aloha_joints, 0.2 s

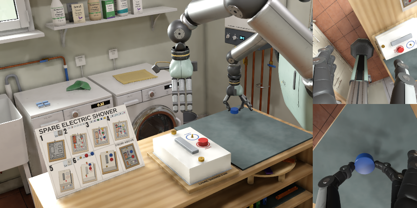R joints 71 97 -116 66 -49 19 -111, 189 -781 68, -2 0 -100, -100 8 2, 39, tips 0 -30 145, 23 92 137, 0 27 146, -23 90 139. L joints 137 3 -116 95 -63 45 -89, 483 -30 440, 0 0 -100, 0 -100 0, 126, tips 0 76 145, 23 -74 147, 0 -74 147, -23 -74 147. Torso joints 915. Base. Camera 482 1117 903, 7 -92 -38, -100 -5 -6
[2.393, 0.059, -2.026, 1.651, -1.102, 0.787, -1.552, 1.00, 0.000, 0.076, 0.145, 0.023, -0.074, 0.147, 0.000, -0.074, 0.147, -0.023, -0.074, 0.147, 1.233, 1.698, -2.018, 1.147, -0.862, 0.325, -1.934, 0.31, 0.000, -0.030, 0.145, 0.023, 0.092, 0.137, 0.000, 0.027, 0.146, -0.023, 0.090, 0.139, 0.915, 0.000, 0.000, 0.000]

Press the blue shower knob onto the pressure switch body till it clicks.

[2.392, 0.058, -2.028, 1.647, -1.102, 0.788, -1.554, 1.00, 0.000, 0.076, 0.145, 0.023, -0.074, 0.147, 0.000, -0.074, 0.147, -0.023, -0.074, 0.147, 1.257, 1.753, -1.904, 1.347, -0.967, 0.179, -1.898, 0.19, 0.000, -0.008, 0.138, 0.023, 0.085, 0.141, 0.000, -0.005, 0.134, -0.023, 0.086, 0.141, 0.915, 0.000, 0.000, 0.000]
